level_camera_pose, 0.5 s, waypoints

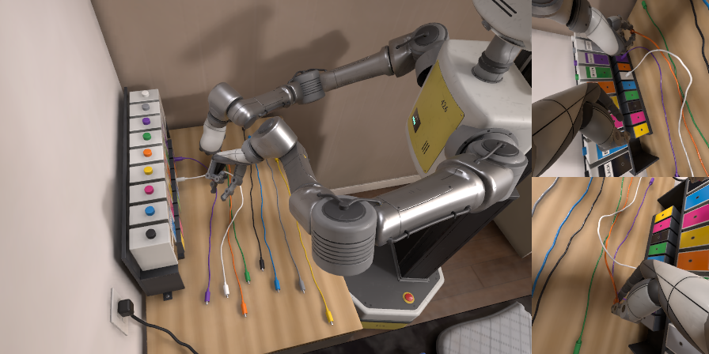R -139 868 789, -18 81 56, -28 50 -82, 0, tips 17 39 134, 17 62 136, 7 48 68, -11 47 60. L -91 771 536, -35 73 -59, 74 -18 -65, 12, tips 15 -31 134, 16 -71 135, 7 -47 80, -11 -44 71. Base. Camera 966, 4 79 61, 100 -4 0
R465717447482581556472550418000t500500500i500500500m500500500r500500500 L477693384465573441574482435012t500500500i500500500m500500500r500500500 B500500500

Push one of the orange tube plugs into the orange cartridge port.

R466719439463582544502548412000t504529488i506471486 Li500501500
